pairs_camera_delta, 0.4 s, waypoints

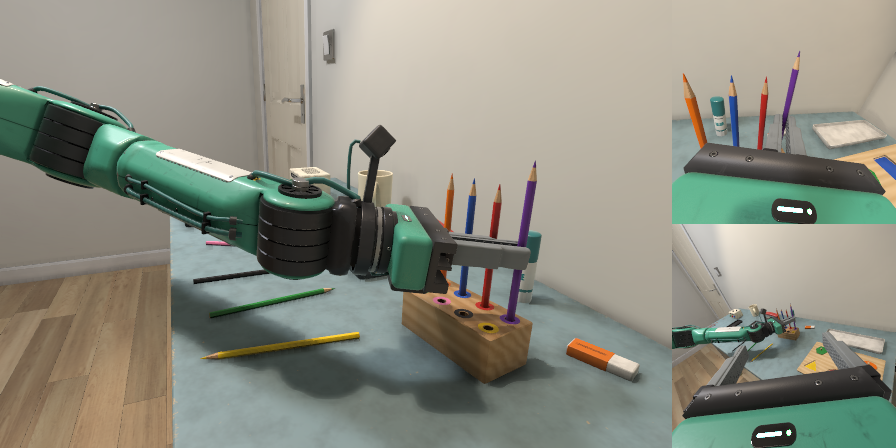R -46 -50 -22, 45 -5 89, 88 21 -43, 110. L 169 29 400, 99 11 4, 1 31 -95, 7. Camera 1050, 0 -95 -30

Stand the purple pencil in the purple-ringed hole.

R: position x=+0 y=+0 z=+0 | L: position x=+0 y=+21 z=+7 rotation rx=-0.1 ry=+0.0 rz=+0.0 grip=-7
